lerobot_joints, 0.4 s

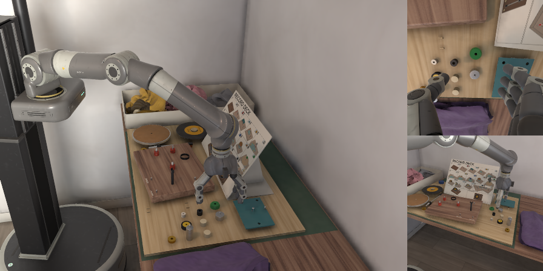R joints 24 74 -2 39 -20 78 -63, 757 -311 101, 2 0 -100, 96 28 2, 116, tips 0 -71 176, 30 69 178, 0 68 178, -30 68 178. Torso joints 798. Base. Camera 727 -1379 959, -3 87 -50, 100 5 3
{"j1.pos": 23.5, "j2.pos": 73.7, "j3.pos": -1.9, "j4.pos": 39.4, "j5.pos": -19.6, "j6.pos": 77.8, "j7.pos": -63.2, "grip.pos": 76, "thumb_x.pos": 0.0, "thumb_y.pos": -70.6, "thumb_z.pos": 176.2, "index_x.pos": 30.3, "index_y.pos": 68.6, "index_z.pos": 177.9, "middle_x.pos": 0.0, "middle_y.pos": 68.4, "middle_z.pos": 178.3, "ring_x.pos": -30.3, "ring_y.pos": 68.1, "ring_z.pos": 178.3, "t1.pos": 797.9, "forward.pos": 0.0, "left.pos": 0.0, "turn_left.pos": 0.0}

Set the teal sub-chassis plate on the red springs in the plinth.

{"j1.pos": 23.5, "j2.pos": 73.8, "j3.pos": -1.9, "j4.pos": 39.2, "j5.pos": -19.7, "j6.pos": 78.1, "j7.pos": -63.3, "grip.pos": 76, "thumb_x.pos": 0.0, "thumb_y.pos": -71.0, "thumb_z.pos": 176.2, "index_x.pos": 30.3, "index_y.pos": 68.1, "index_z.pos": 178.4, "middle_x.pos": 0.0, "middle_y.pos": 68.9, "middle_z.pos": 178.3, "ring_x.pos": -30.3, "ring_y.pos": 68.1, "ring_z.pos": 178.2, "t1.pos": 797.9, "forward.pos": 94.6, "left.pos": 0.0, "turn_left.pos": 0.0}
